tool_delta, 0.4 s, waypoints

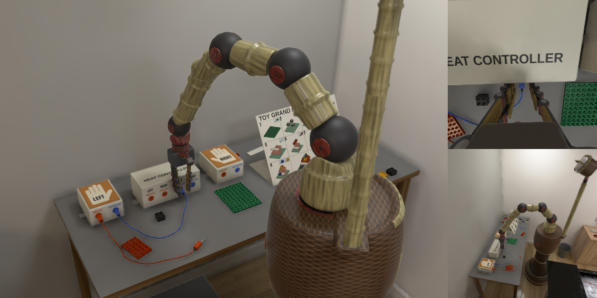R -165 1144 1581, 0 100 -1, 86 0 51, 33. Base. Camera 1207, 0 52 85, 100 0 0

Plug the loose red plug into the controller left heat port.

R444488468500501524501 B500500500
